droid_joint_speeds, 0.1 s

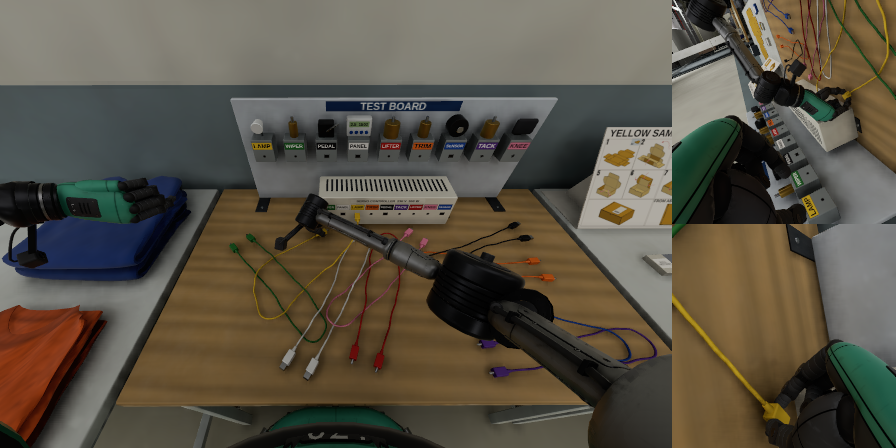R joints 57 -2 -70 53 16 -58 18, 601 49 18, 19 -38 -91, 81 58 -8, 3, tips 15 34 124, 16 59 125, 7 44 68, -9 40 61, -21 40 55. L joints -1 53 20 98 116 -72 -143, 490 361 249, 88 -29 -37, 34 94 6, 15, tips 15 -25 124, 15 -67 125, 6 -44 74, -10 -40 66, -21 -39 60. Torso joints 313. Base. Head 0 43. Camera 108 0 570, 69 0 -73, 0 -100 0

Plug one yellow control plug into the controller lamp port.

[0.05, 0.08, 0.06, 0.22, 0.05, -0.18, -0.04, 1.00, -0.009, -0.010, 0.000, -0.007, 0.010, 0.001, 0.000, 0.000, 0.000, 0.000, 0.000, 0.000, 0.000, 0.005, -0.013, 0.00, 0.00, 0.00, 0.00, 0.00, 0.00, 0.00, 0.84, 0.000, 0.000, 0.000, 0.000, 0.000, 0.000, 0.000, 0.000, 0.000, 0.000, 0.000, 0.000, 0.000, 0.000, 0.000, 0.000, 0.000, 0.000, 0.00, 0.00, 0.00]
